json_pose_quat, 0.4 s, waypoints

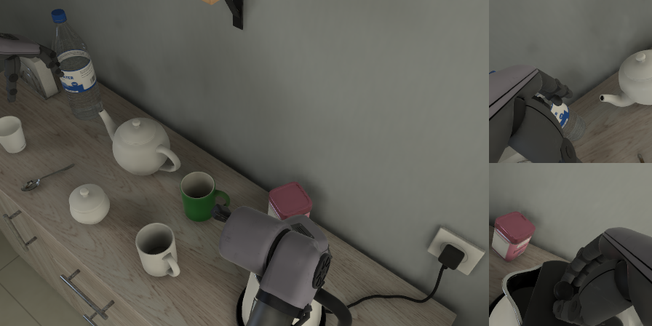R 501 -288 238, 0 7 -100, 98 -19 -1, 23, tips 17 30 125, 22 63 123, 5 74 125, -13 75 122, -34 75 110. L 487 386 257, 0 0 -100, -100 0 0, 96, tips 15 12 123, 26 -105 124, 5 -106 125, -16 -106 122, -40 -102 103. Base. Camera 131 -488 964, 51 40 -76, 63 -77 1
{"right": {"position": [0.501, -0.288, 0.238], "rotation": [0.025, -0.772, -0.635, -0.022], "gripper": 0.023, "thumb": [0.017, 0.030, 0.125], "index": [0.022, 0.063, 0.123], "middle": [0.005, 0.074, 0.125], "ring": [-0.013, 0.075, 0.122], "little": [-0.034, 0.075, 0.110]}, "left": {"position": [0.487, 0.386, 0.257], "rotation": [0.000, -0.707, 0.707, 0.000], "gripper": 0.096, "thumb": [0.015, 0.012, 0.123], "index": [0.026, -0.105, 0.124], "middle": [0.005, -0.106, 0.125], "ring": [-0.016, -0.106, 0.122], "little": [-0.040, -0.102, 0.103]}, "base": [0.000, 0.000, 0.000]}

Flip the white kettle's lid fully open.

{"right": {"position": [0.501, -0.289, 0.240], "rotation": [0.029, -0.772, -0.635, -0.024], "gripper": 0.007, "thumb": [0.019, 0.043, 0.122], "index": [0.021, 0.054, 0.120], "ring": [-0.014, 0.075, 0.122]}}
